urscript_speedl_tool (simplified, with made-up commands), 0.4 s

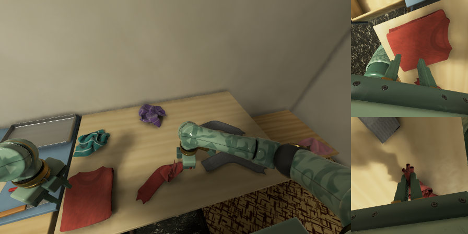R 49 606 314, -1 100 -1, 2 -1 -100, 7. L -360 507 167, 0 100 -1, 28 1 96, 36. Base. Head -15 45. Camera 1459, 0 71 71, 100 0 0

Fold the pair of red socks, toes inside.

right: speedl(in_tool([-0.083, 0.013, -0.128, 0.00, 0.00, 0.00]), a=5)
right: rq_move(239)
left: speedl(in_tool([0.000, 0.000, 0.000, 0.00, 0.00, 0.00]), a=5)
left: rq_move(171)
set_base([0.000, 0.000, 0.000])
set_head([0.00, 0.00])
